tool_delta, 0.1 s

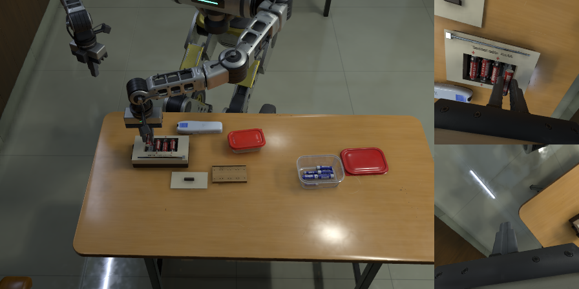R -429 1078 1210, 0 100 0, 89 0 -46, 0. L -238 1157 983, 1 100 1, -100 1 0, 13. Base. Camera 1755, -1 77 64, 100 1 0

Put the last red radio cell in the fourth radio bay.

R500500500500500500501 L500500503500500500487 B500500500
